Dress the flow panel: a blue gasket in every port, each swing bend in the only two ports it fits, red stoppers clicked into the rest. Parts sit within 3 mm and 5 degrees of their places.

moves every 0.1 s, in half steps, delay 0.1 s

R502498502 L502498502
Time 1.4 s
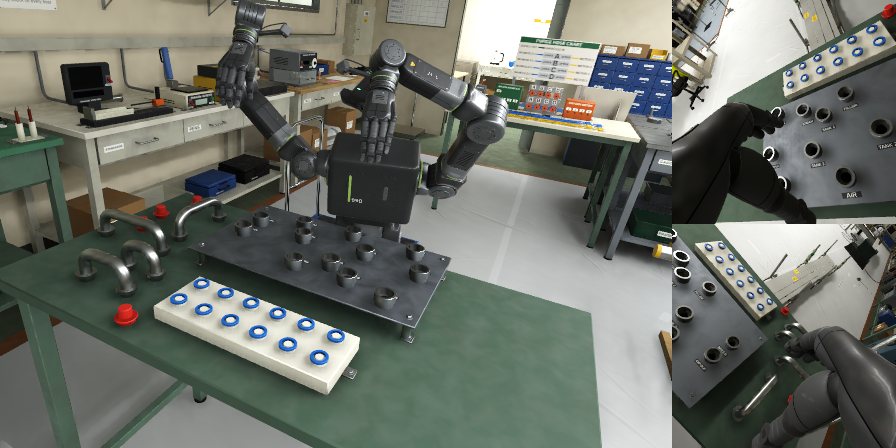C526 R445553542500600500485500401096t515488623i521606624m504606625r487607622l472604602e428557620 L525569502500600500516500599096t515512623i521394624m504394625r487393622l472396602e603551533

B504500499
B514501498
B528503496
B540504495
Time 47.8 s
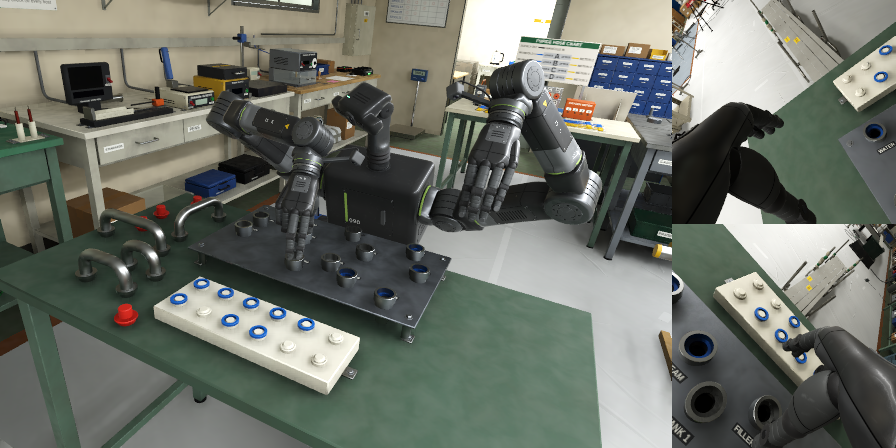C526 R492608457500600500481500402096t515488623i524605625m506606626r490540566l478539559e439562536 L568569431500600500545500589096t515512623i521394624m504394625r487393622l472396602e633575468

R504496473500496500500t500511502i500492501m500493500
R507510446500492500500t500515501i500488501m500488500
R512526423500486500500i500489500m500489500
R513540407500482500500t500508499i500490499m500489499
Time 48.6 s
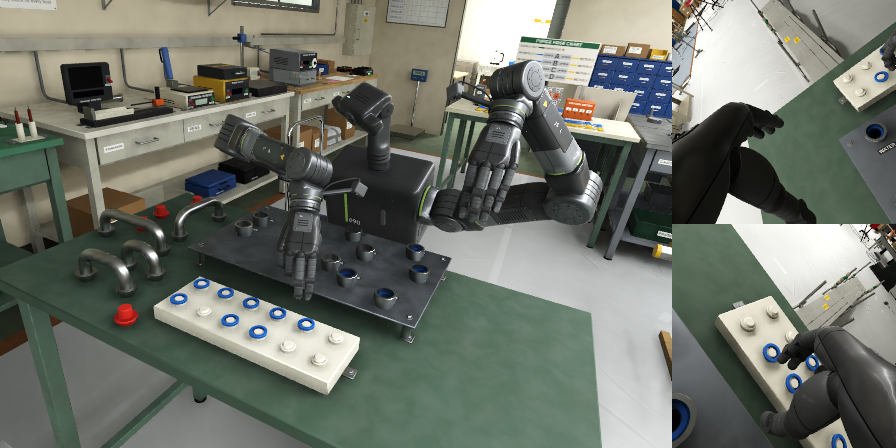C526 R497620427500600501499501400051t515515625i523580626m506581625r490540566l478539559e449575515 L568569431500600500545500589096t515512623i521394624m504394625r487393622l472396602e633575468

R510544427498486500500t501520496i499490499m500490498r500500498l501501498
R506534452498490500500t500501500i500497500m500496500r500499500l501500500
R504526473t501512498i500491499m500492499r500500499
R501512492t500492501i501502500m500501501r500500501
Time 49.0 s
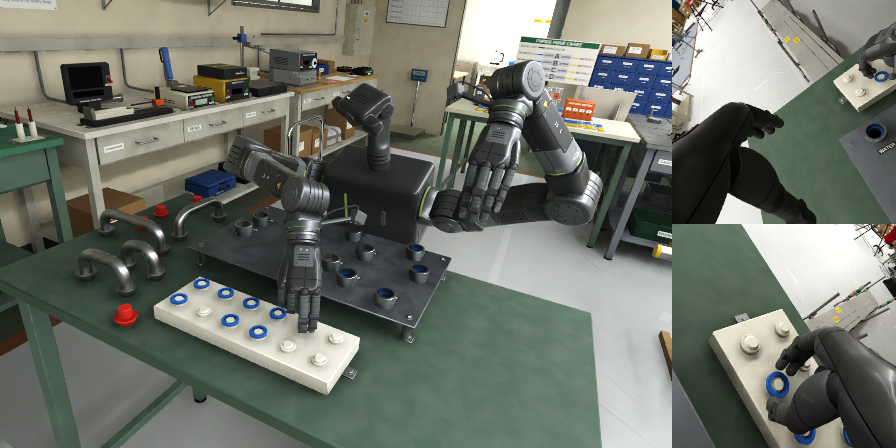C526 R498628416500600500506500400036t515523624i523574625m506574625r490540565l479539559e455582508 L568569431500600500545500589096t515512623i521394624m504394625r487393622l472396602e633575468

R500504500l500500501
Rt499492501
hold
hold
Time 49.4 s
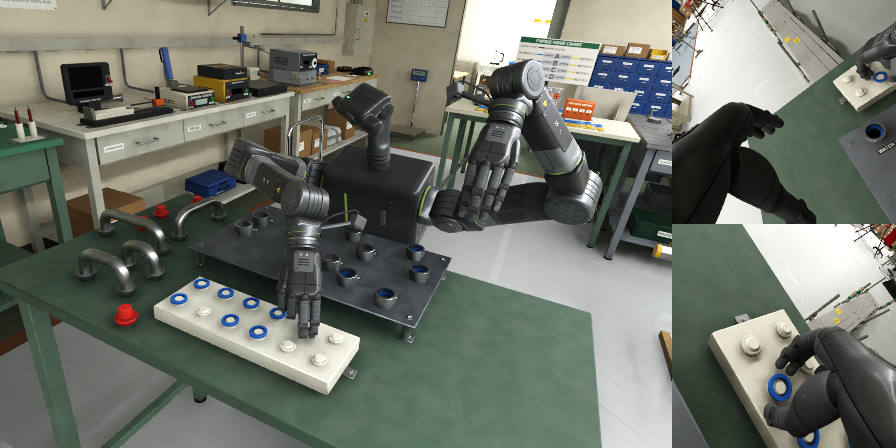C526 R498629415500600500506500400043t515518624i524576625m506576625r490540566l479539560e455583507 L568569431500600500545500589096t515512623i521394624m504394625r487393622l472396602e633575468

Rt500503500i500498500m500497500
Rt500510500i500492500m500492500
Rt500512500i500489500m500488500
Rt500511500i500489500m500489500
Rt500502499i499500500m500499499
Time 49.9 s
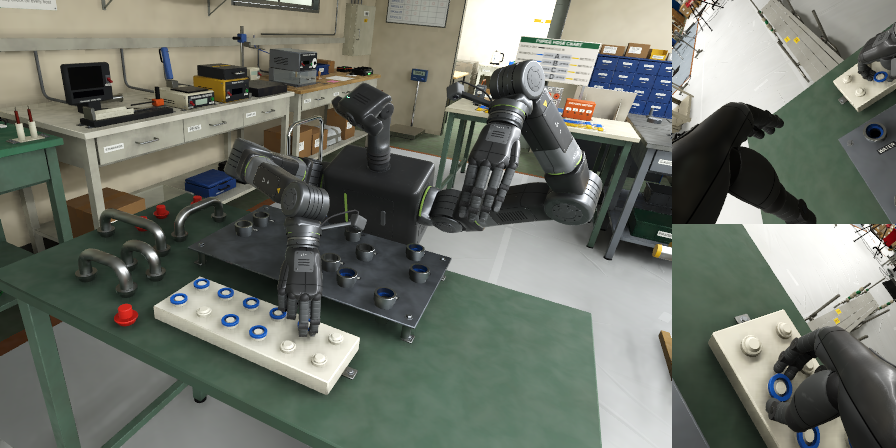C526 R498628415500600500506500400026t515525625i524566625m506567626r490540566l479539560e455583507 L568569431500600500545500589096t515512623i521394624m504394625r487393622l472396602e633575468

Rt501507498i499501500m500498498r500500498l500501498
Rt501513496i499499499m500496497r500500497l501500497
Ri500496499m500494498
R498494502t500513497i500493498m500492498r500500497l501500497
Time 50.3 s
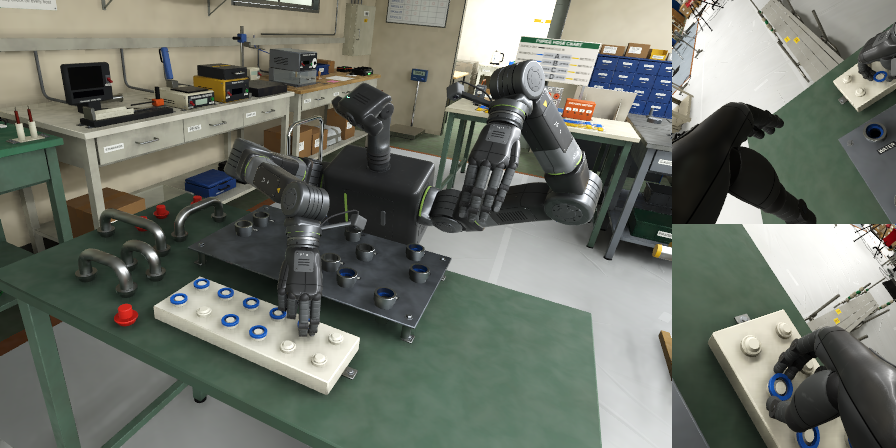C526 R498628415500600500506500400026t515528624i523568625m506569625r490540564l479539557e455583507 L568569431500600500545500589096t515512623i521394624m504394625r487393622l472396602e633575468

R501478504r500500497
R504458513500498500500t500510498i499495499l500500498
R519442539500490500500t500508498i499497499m500494498r500500497l500500498
R530438570500482500500l500500498e479462530
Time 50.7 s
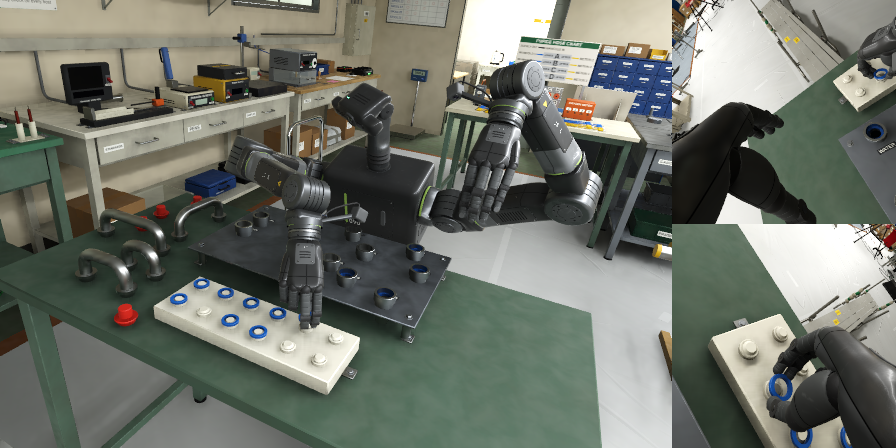C526 R500622418500600500508500400025t515527624i524566625m507568625r490540561l479539555e455580509 L568569431500600500545500589096t515512623i521394624m504394625r487393622l472396602e633575468

R542444592500476500500r500501497l500501498e470458539
R546456606500474500500t501510498m499494498l500501498
R550470609500474500500t501512497i500496499m499493497r500501498
R550480609502474500500t501513496m499492497r500501498l500501499
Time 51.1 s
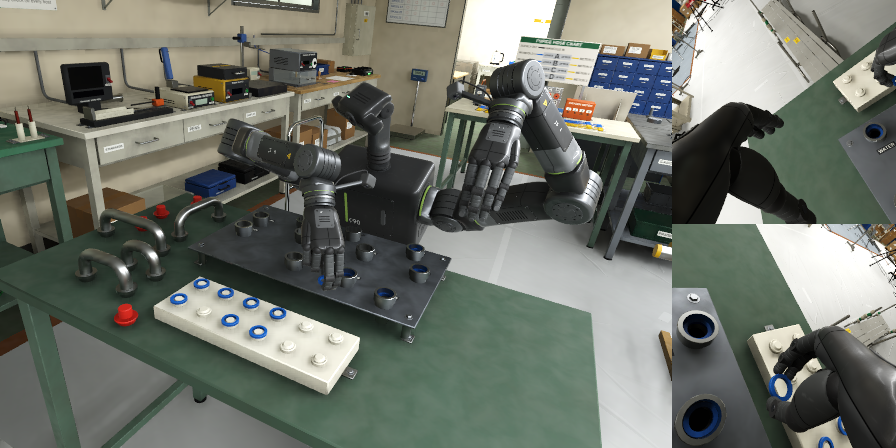C526 R509613437500600499525499403025t515527624i524566625m506568625r490541558l479540552e448573518 L568569431500600500545500589096t515512623i521394624m504394625r487393622l472396602e633575468

R550488609502474500500l500501499e475482532
R551494611502474500500t500513497r499501499e479484530
R551500613502474500500i499495499r499502499l500501499e478488528
R553506611502474498500e483492521
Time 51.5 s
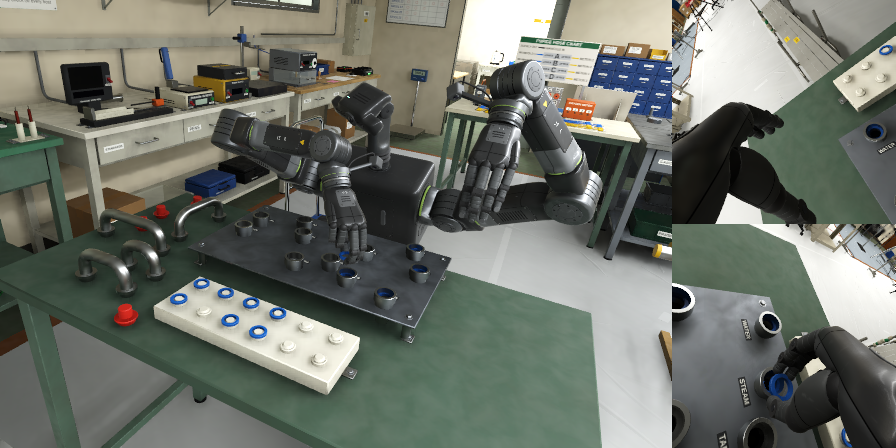C526 R519612459499600500542500409025t515527624i524566625m506568625r490542556l478542551e443569524 L568569431500600500545500589096t515512623i521394624m504394625r487393622l472396602e633575468

R547512602500476498500
R541516589500478500500
R529520564502486500500
R517518540502492500500
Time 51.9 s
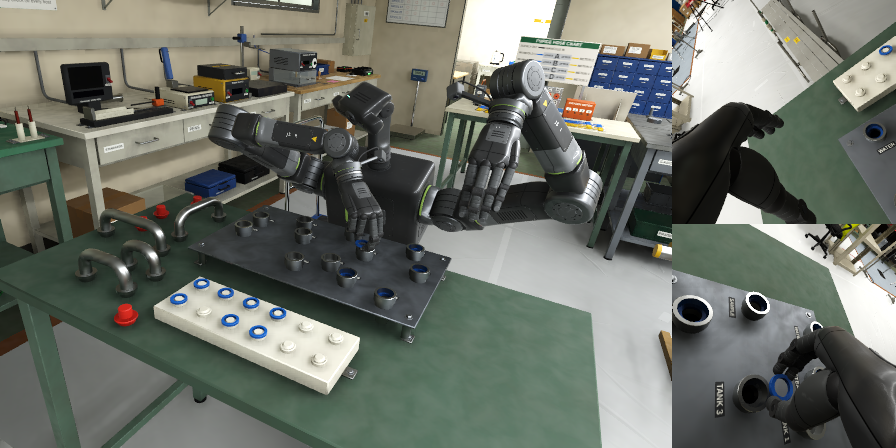C526 R528615476500600499554500416025t515527624i524566625m506568625r490543556l478542551e441568527 L568569431500600500545500589096t515512623i521394624m504394625r487393622l472396602e633575468

R507512517t500509498i499498500m501494498
R501504508
hold
hold
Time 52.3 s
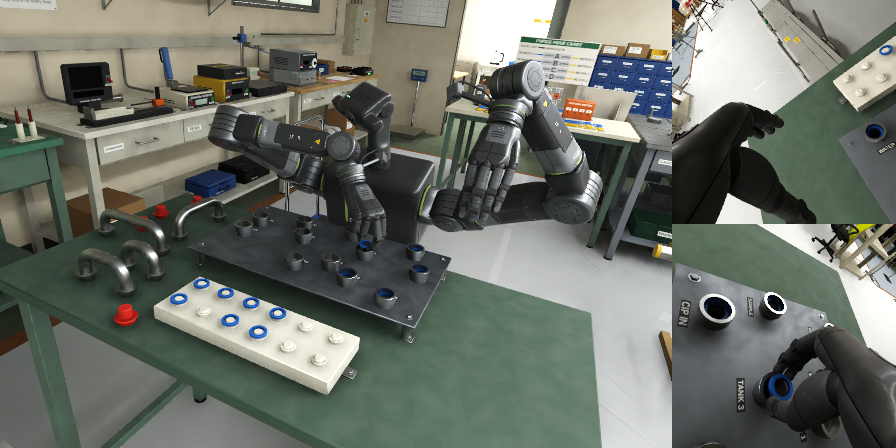C526 R529617478500600500555500417025t515527624i523567625m507568625r490543556l478542551e441569526 L568569431500600500545500589096t515512623i521394624m504394625r487393622l472396602e633575468

hold
R500498502500498500500t500505499i500498499m500497499
R501498504500496500500t500501500i501500500m500499500
Rt500499500i500501500m500501500
Rt500498500i500502500m500502500
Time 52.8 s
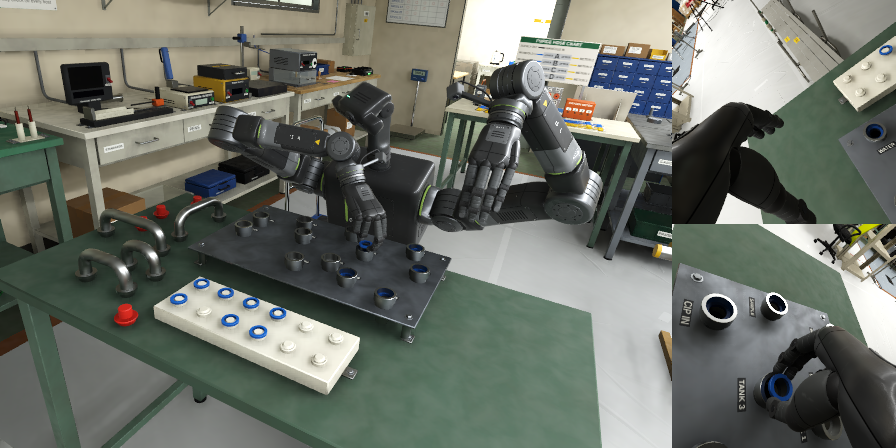C526 R529617478500600500557500418028t515526624i524567625m507569625r490543556l478542551e441569526 L568569431500600500545500589096t515512623i521394624m504394625r487393622l472396602e633575468

Rt500498500i499503500m500502500
Rt500497500i500503500m500503500
R498492502t500494500i500507500m500506500r500498504l500498503
R498484500t500494500r500499504l500499503
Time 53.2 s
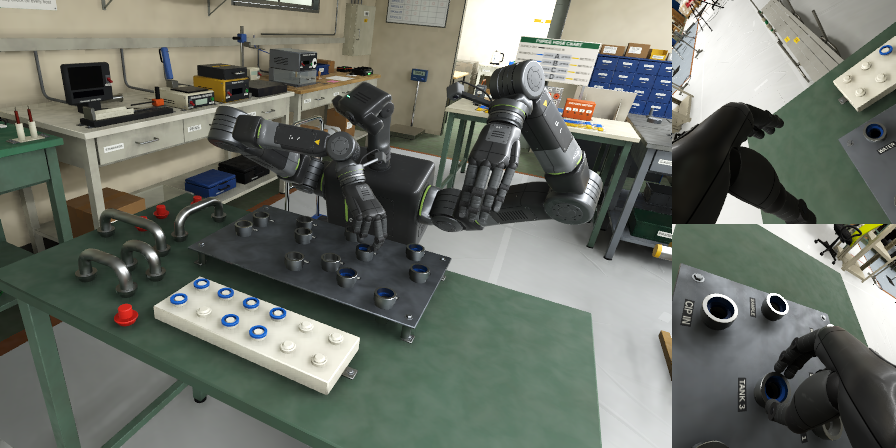C526 R529617478500600500557500418035t515522624i524571625m507572625r490543556l478542551e441569526 L568569431500600500545500589096t515512623i521394624m504394625r487393622l472396602e633575468

R490476491r500498507l501498506
R480474479500502500500r500500504l501500504e497500505
R462478452500506500500r500500504l500500503e492508501
R443482424500508500500r500500502l500500502e489518496
